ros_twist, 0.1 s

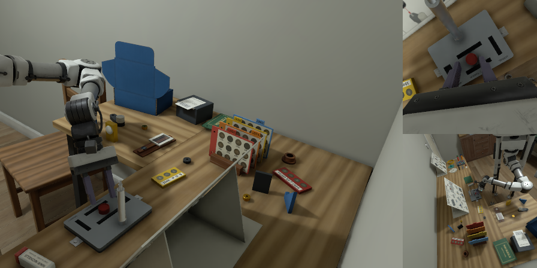R 558 -285 51, 16 -49 -86, -95 -31 0, 41. Base. Camera 552 -963 606, 32 82 -48, 95 -31 9

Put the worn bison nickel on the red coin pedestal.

twist: {linear: {x: 0.068, y: 0.176, z: 0.057}, angular: {x: 0.29, y: 0.28, z: 1.15}}
gripper: {position: 0.053}
cmd_vel: {linear: {x: 0.000, y: 0.000}, angular: {z: 0.00}}
